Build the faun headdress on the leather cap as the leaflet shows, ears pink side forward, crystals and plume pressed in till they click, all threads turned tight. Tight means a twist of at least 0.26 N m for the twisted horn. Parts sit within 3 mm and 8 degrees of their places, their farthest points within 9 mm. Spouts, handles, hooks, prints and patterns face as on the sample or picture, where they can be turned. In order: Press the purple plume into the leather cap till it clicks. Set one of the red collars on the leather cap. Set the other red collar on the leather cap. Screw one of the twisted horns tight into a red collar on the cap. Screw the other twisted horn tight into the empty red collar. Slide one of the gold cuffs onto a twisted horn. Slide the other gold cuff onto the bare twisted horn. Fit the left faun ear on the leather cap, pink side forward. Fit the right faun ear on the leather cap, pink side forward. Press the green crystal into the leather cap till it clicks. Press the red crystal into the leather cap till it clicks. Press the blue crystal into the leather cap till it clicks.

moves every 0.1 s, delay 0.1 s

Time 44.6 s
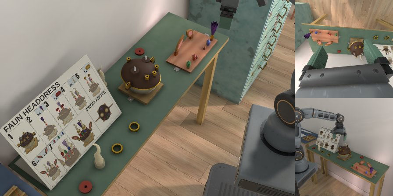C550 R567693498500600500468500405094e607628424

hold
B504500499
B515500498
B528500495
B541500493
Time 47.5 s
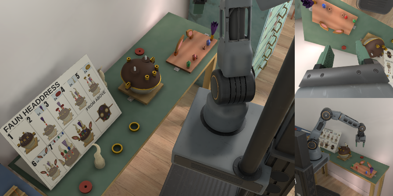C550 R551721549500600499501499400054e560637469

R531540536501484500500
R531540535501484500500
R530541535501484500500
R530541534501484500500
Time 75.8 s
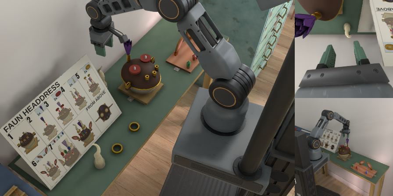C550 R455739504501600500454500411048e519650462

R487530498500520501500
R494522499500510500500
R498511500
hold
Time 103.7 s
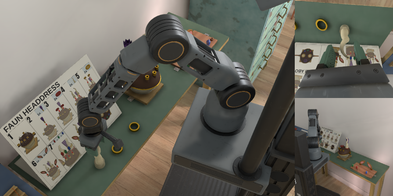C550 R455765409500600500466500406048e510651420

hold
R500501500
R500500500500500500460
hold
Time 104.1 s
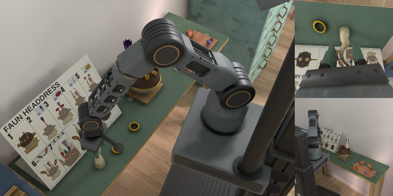C550 R455768409500600500466500406036e509652420

hold
hold
hold
hold
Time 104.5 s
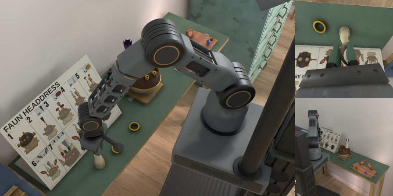C550 R455768409500600500466500406017e509652420

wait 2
R501487503500499500500
R503474508500495500500
R508466519500484500500
R511464530500474500500
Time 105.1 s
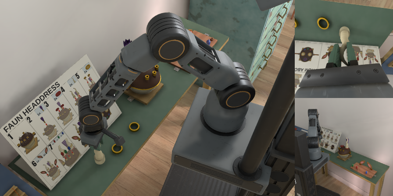C550 R456760411500600500473500404017e512649422

R513467535500467500500
R514473537500463500500
R514476538501462499500
R514477539501462500500
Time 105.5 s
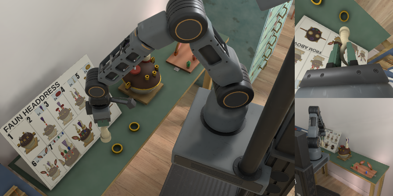C550 R461746427499600499524499403017e523639429

R514479540500463500500
R515480541500463500500
R515480542501462500500
R515481542501463500500
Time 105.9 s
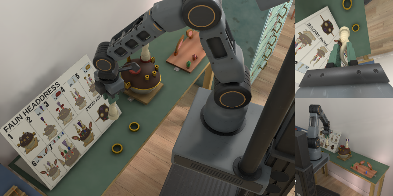C550 R469736447500600499578500437017e536633437

R514482542501463500500
R515483543501463500500
R515484543501462500500
R514485543501462500500
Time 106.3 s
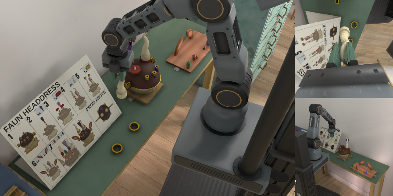C550 R474729464500600499598500482017e541631440

R514486542501462499500
R515488541501462499500
R514490541500465500500
R513492538500470500500
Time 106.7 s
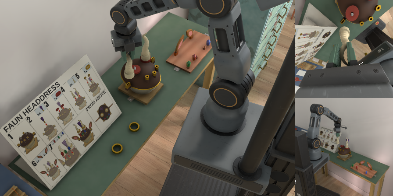C550 R481723483501600500592500539017e544631443

R510498529501480500500
R506503519501489500500
R503503509
R501501503500499500500
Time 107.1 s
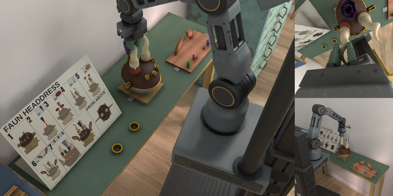C550 R485722494501600500579500562017e544632448

hold
hold
R499505500
R499509499
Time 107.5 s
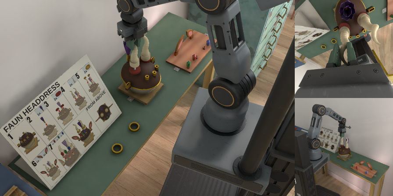C550 R485723494500600500579500562017e544632448

R500511499
R500509500
R500508500
R500507500
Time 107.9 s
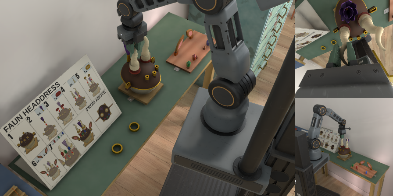C550 R485727494501600500579500562017e543633449

R500505500
hold
hold
R500502500500514500500
R499502501500531500500
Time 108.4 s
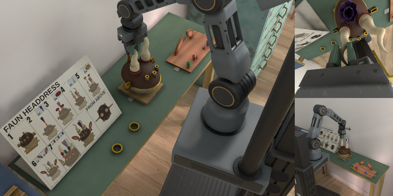C550 R485728494501600500580500560017e542633450

R499502501499545500500
R500502501500553500500
R500502502499557500500
R500502502499558500500
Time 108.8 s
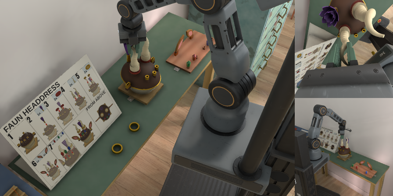C550 R485728495500600500600500504017e542633450

R500502501499558500500
R501502501499558500500
R501502501499558500500
R501502501499559501500
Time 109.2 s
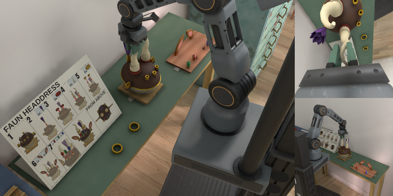C550 R485728495500600500567500425017e542633450

R501502501499558501500
R501502500499558501500
R501502500500559501500
R501502500500558501500
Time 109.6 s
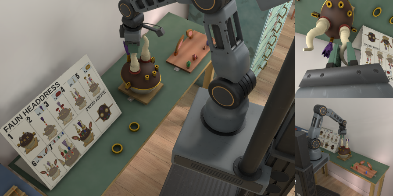C550 R486728496500600500474500404017e542633450

R501502499500559501500
R501502499500559501500
R501502499500558501500
R500502499500558501500
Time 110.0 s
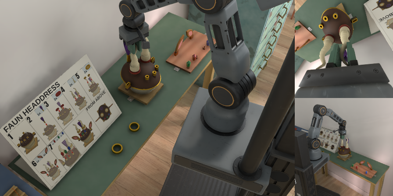C550 R486728495500600500408500460017e543633450

R500502499500558501500
R500502499500558501500
R499502499501558501500
R499502499501558500500
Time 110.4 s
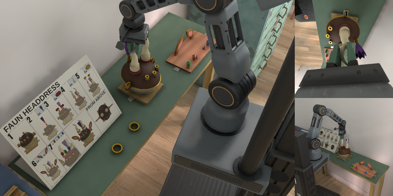C550 R486728495500600500407500536017e543633449

R499502499501558500500
R499502500501559500500
R499502500500558500500
R499502500500556500500
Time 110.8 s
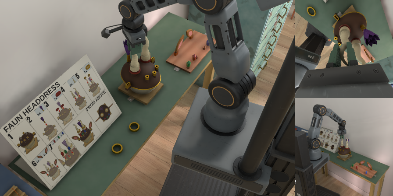C550 R486728494500600500469500595017e543633449

R499502500500549500500
R499502500500537500500
R500502500500521500500
R500502500
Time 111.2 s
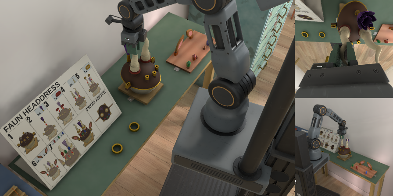C550 R485728494501600500539500592017e542633449

hold
hold
R500502500500500500521
hold
hold
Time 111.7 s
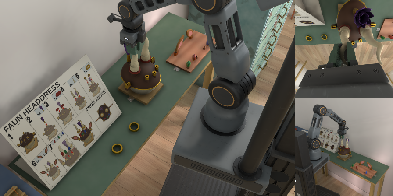C550 R485728494500600500544500590017e542633449

hold
hold
hold
R500500501500492500500
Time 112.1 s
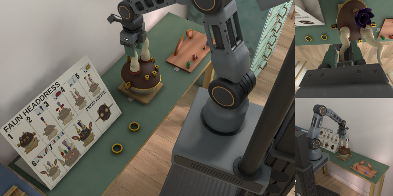C550 R485729494501600500544500590038e542633450

R500500501500478500500
R500501501500464500500
R500501501500451500500
R500501501500444500500
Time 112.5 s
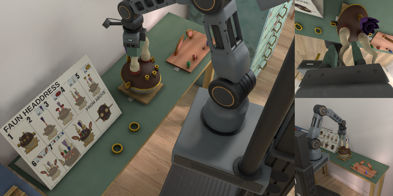C550 R485729494501600500505500600038e542633450

R500501501500443500500
R500501501500443500500
R500500501500442500500
R500500500500443500500
